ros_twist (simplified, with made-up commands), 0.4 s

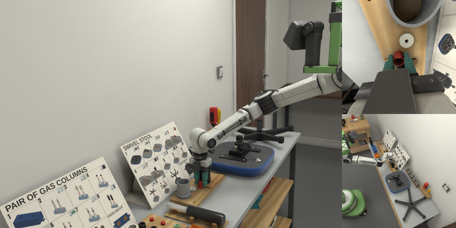R 903 122 43, 0 0 -100, 100 -2 0, 30. Base. Camera 291 1295 729, 52 -81 -25, -85 -53 -6

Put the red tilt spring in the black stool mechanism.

twist: {linear: {x: 0.001, y: 0.000, z: 0.018}, angular: {x: 0.00, y: 0.00, z: 0.00}}
gripper: {position: 0.000}
cmd_vel: {linear: {x: 0.000, y: 0.000}, angular: {z: 0.000}}
